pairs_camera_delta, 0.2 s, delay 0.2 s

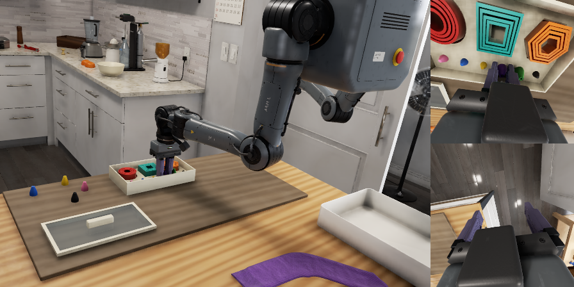R 300 -166 1806, -19 84 50, 79 -17 59, 94. L -176 106 1310, -11 94 33, 79 -12 60, 22. Base. Camera 608, 11 -93 -34

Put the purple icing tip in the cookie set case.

L: position x=+0 y=+1 z=+0 rotation rx=+0.0 ry=-0.1 rz=+0.0 grip=+13 | base forward=+0 left=+0 turn_left=+0.0
